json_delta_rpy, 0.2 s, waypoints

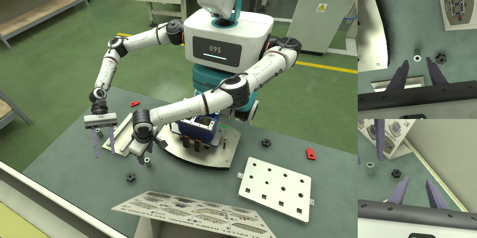R 637 -259 116, 65 59 -49, 75 -59 29, 50. L 555 -118 84, 2 -20 -98, 100 9 0, 50. Base. Camera 819 276 796, -53 -39 -75, -51 85 -8

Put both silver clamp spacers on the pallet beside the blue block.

{"right": {"position": {"x": -5.6, "y": -38.4, "z": -6.9}, "rotation": {"roll": -13.8, "pitch": 4.5, "yaw": 6.3}}, "left": {"position": {"x": 0.6, "y": 0.7, "z": -0.2}, "rotation": {"roll": -0.3, "pitch": -0.2, "yaw": 0.4}}}
